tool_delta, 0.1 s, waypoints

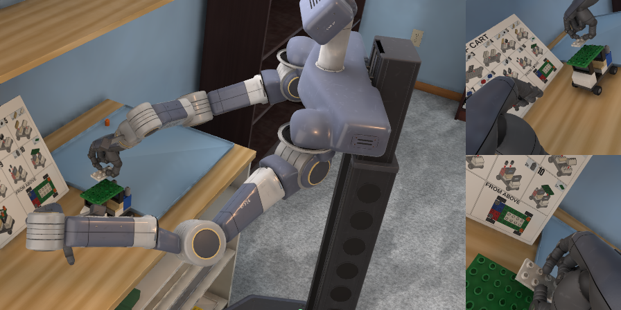R -230 961 1376, -1 100 2, -81 -2 59, 8, tips 18 31 107, 18 62 108, 7 45 64, -10 42 57, -21 42 52. L -268 929 1067, 13 94 33, 45 24 -86, 96, tips 15 12 123, 21 -106 124, 4 -106 125, -13 -107 122, -28 -104 102. Base. Camera 1098, 6 53 84, 99 -11 0

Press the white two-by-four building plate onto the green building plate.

R534469500500501494492t500503498i500496498m500500500r500500500l500500499 L500500500499499499500 B500500500
